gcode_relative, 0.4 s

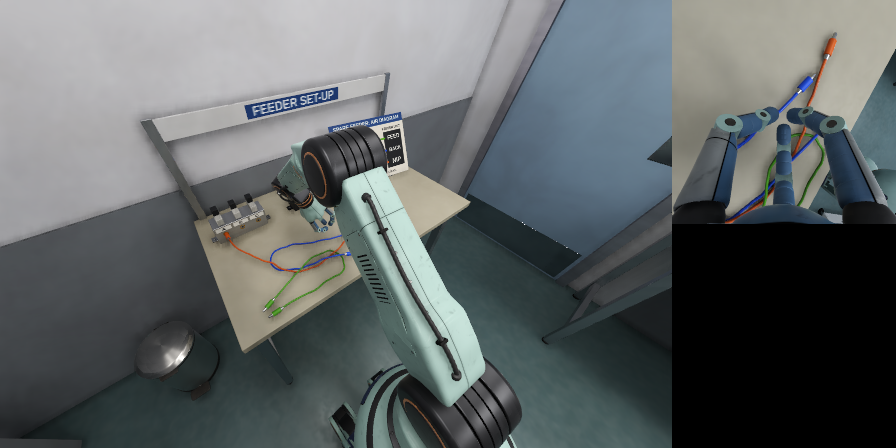R 539 -152 80, -8 -44 -89, -99 -2 10, 12, tips 0 -16 147, 11 6 147, -12 7 146. Base. Camera 38 163 682, 57 -41 -71, -58 -81 0

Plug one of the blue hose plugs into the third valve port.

G91 G1 X-16.1 Y-31.0 Z-8.6 A-1.0 B-0.2 C-13.6 S45.6
M100 (thumb) 0.0 -6.4 -0.1
M100 (index) 4.0 2.4 -0.5
M100 (middle) -3.2 2.0 -0.2
